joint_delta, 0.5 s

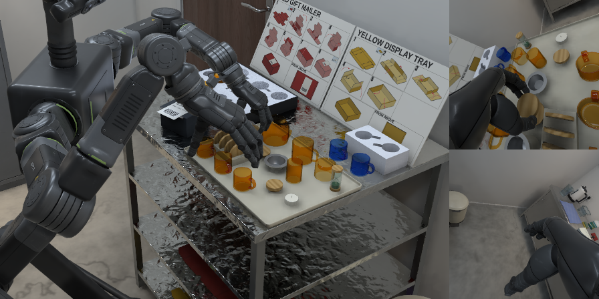R joints 110 64 -58 99 -96 106 -148, 429 -357 415, 0 0 -100, 100 0 0, 96, tips 15 -12 123, 21 106 124, 4 106 125, -13 107 122, -28 104 102. L joints 80 72 -81 124 63 -61 41, 434 260 112, 0 0 -100, -96 29 0, 41, tips 15 -18 124, 24 -73 125, 6 -73 125, -10 -40 57, -21 -40 52. Torso joints 308. Base. Camera 550 -1325 1036, -10 84 -53, 99 12 0

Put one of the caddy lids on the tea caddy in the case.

L464709515463673613232485t501486497i499507498m500507498r499498498l500499499 B500500500
